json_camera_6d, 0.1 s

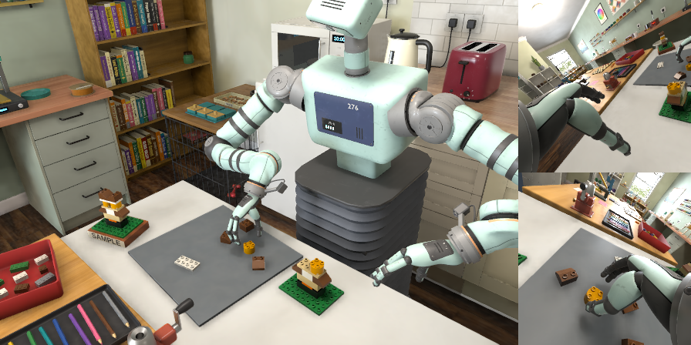R -30 176 1111, 19 96 22, -88 26 -40, 50, tips 13 8 104, 18 71 106, 4 70 105. L 256 193 750, -31 72 62, 93 10 35, 81, tips 13 10 103, 18 -89 104, 3 -90 105. Base. Camera 739, -5 -88 -48
{"right": {"position": [-0.030, 0.176, 1.111], "rotation": [0.442, 0.118, -0.889, -0.878, 0.262, -0.401], "gripper": 0.050, "thumb": [0.013, 0.008, 0.104], "index": [0.018, 0.071, 0.106], "middle": [0.004, 0.070, 0.105]}, "left": {"position": [0.256, 0.193, 0.750], "rotation": [-0.194, -0.687, 0.700, 0.930, 0.098, 0.353], "gripper": 0.081, "thumb": [0.013, 0.010, 0.103], "index": [0.018, -0.089, 0.104], "middle": [0.003, -0.090, 0.105]}, "base": [0.000, 0.000, 0.000]}

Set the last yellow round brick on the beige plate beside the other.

{"right": {"position": [-0.030, 0.189, 1.119], "rotation": [0.442, 0.119, -0.889, -0.878, 0.262, -0.402], "gripper": 0.044, "thumb": [0.013, 0.012, 0.104], "index": [0.017, 0.068, 0.106], "middle": [0.004, 0.066, 0.105]}, "left": {"position": [0.256, 0.193, 0.751], "rotation": [-0.194, -0.687, 0.700, 0.930, 0.098, 0.353], "gripper": 0.081, "thumb": [0.013, 0.010, 0.103], "index": [0.018, -0.089, 0.104], "middle": [0.003, -0.089, 0.105]}, "base": [0.000, 0.000, 0.000]}
